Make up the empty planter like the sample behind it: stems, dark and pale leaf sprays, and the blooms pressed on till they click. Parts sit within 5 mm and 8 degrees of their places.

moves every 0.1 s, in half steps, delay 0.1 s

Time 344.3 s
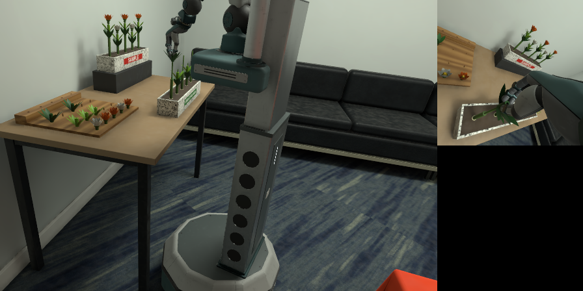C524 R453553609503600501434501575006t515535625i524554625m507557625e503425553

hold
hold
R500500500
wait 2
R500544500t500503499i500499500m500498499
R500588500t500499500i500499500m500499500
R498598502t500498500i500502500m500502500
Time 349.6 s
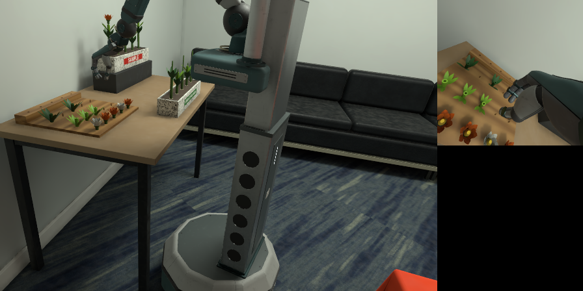C524 R383580571501600500404501528021t515529624i524565626m507565626e458451554

R413546429500484502500
R415548429498486502500
R415550431498486502500
R416552433500486502500
R418552434500486500500
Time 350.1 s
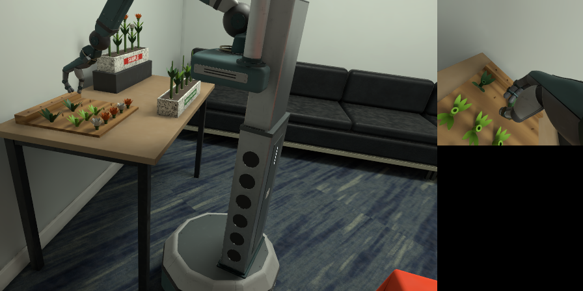C524 R358593552500600500401500513021t515529624i524565626m507565626e442472544

R425554439500488500500
R435552447500490502500
R453544463
R472532477498498502500
R487518488
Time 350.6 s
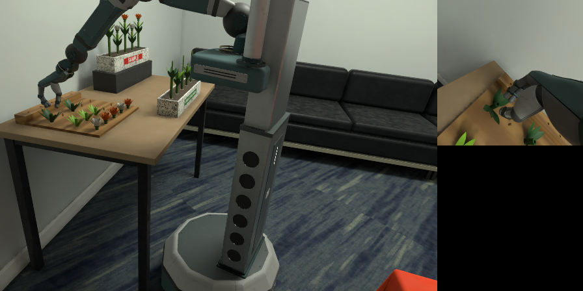C524 R344605540501600500400501506021t515529624i524565626m507565626e436491539

R495506497500498502500
hold
R500500500
hold
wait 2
R502514500
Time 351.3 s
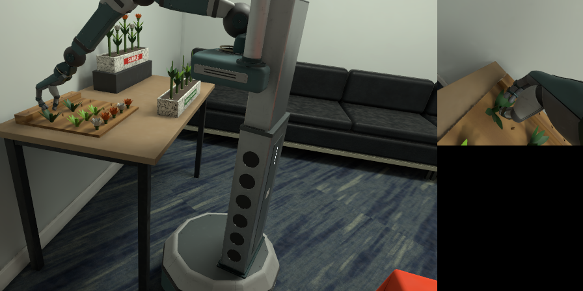C524 R343606539500600500400500505021t515529624i524565626m507565626e436492538

R504528499
R502534500
R500528500
R502516500
Ri500499499
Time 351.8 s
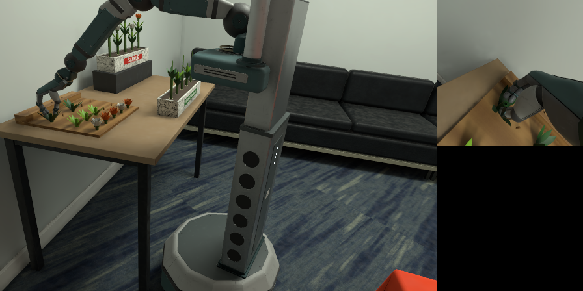C524 R344612539500600500400500505019t515530624i524565626m507564625e435497538

hold
Rt500497501
Rt500503500i500496500m500495500
Rt500504500
Rt500505500i500496500m500495500
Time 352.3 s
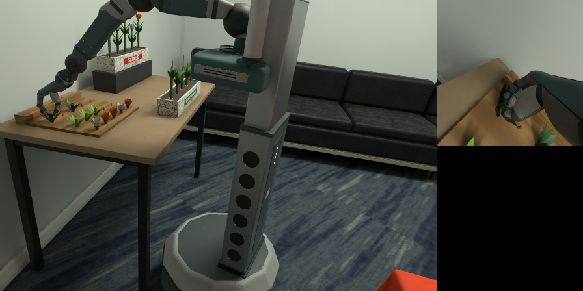C524 R344612539500600500400500505017t515531624i524563625m507563625e435497538

Rt500504500i500496500m500494500
Rt500504500i500496500m500494500
Rt499499500i500496500m500500499
Ri500495500
Ri500495500
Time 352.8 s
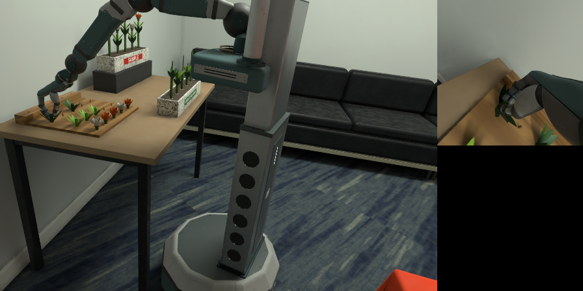C524 R344613539500600500400500505009t515534625i524557625m507558626e435497538

Rt500503499i500499500m500499500
Rt501508498i499500499m500497499
R500496502t501507498
R500476502t501505499i500499499
R506452507500502500500i500497499
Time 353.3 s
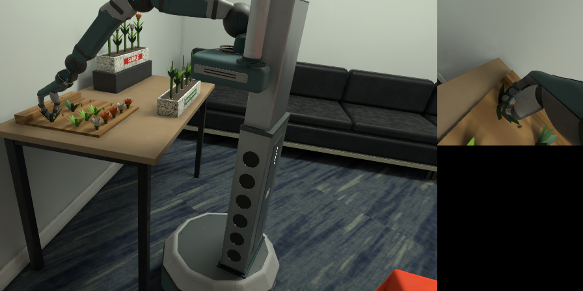C524 R344612539500600500400500505007t515536624i523556625m507558625e435497538

R526436525500506500500t501505499
R547430545500508500500m499497499
R562432560500510498500t501506498i499497499
R568442567500512498500
R573450570500514498500t501507498i499496499m500497499
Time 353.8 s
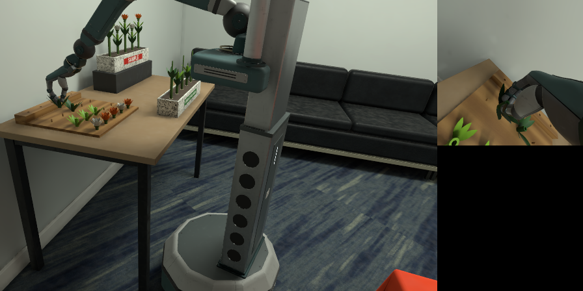C524 R352597547499600500401499510006t515536624i524556625m506557625e439479542

R576454573500516498500m500496499
R576456575500516500500
R576460577500516500500
R579462579500518498500
R579464579500518498500
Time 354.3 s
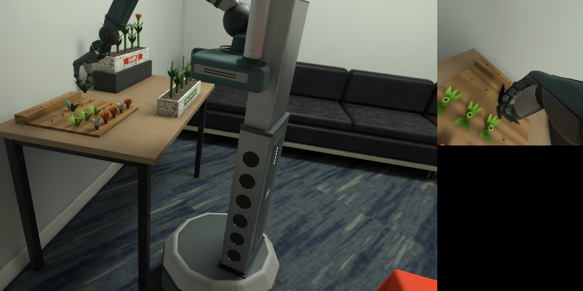C524 R373584568499600500403499526005t515536624i524555625m506557625e452458552

R579466579500518498500
R577466579500518498500
R579466579500520498500
R579466579500520500500
R579466579500522500500
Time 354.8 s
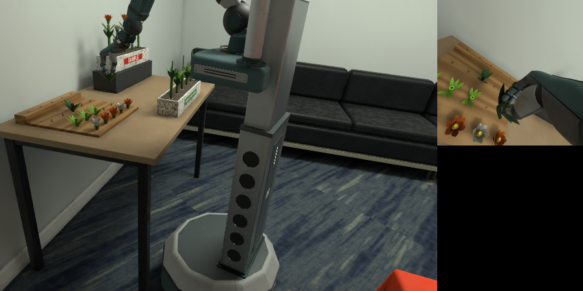C524 R393575587500600500409500542005t515536624i524555625m506557625e465447560

R579466579500522500500
R579464581500522498500
R579462581500522498500
R579462579500522500500
R579464579502524500500
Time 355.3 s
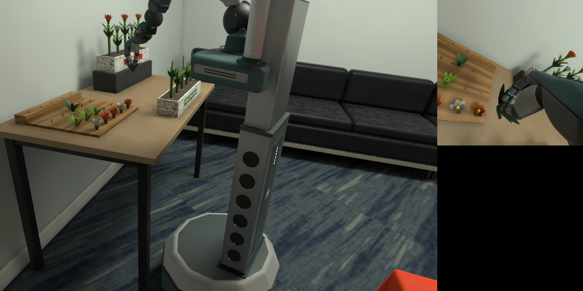C524 R413565607500600500420500560005t515536624i524555625m506557625e479438565

R579462579500524500500
R581462578500524498500
R579460579500524498500
R579460579502524498500
R579462579502524500500
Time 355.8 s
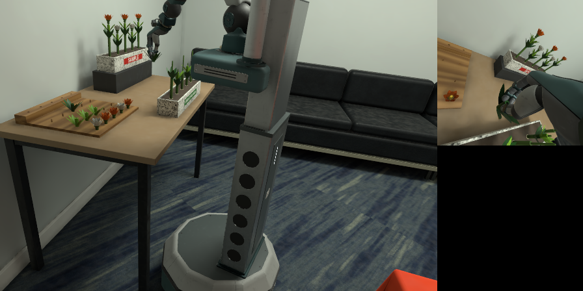C524 R433555627500600499435500576005t515536624i524555625m506557625e492433567

R581464578502524500500
R581466580500524498500
R581472578500522498500
R573480570502520500500
R562488560502516500500
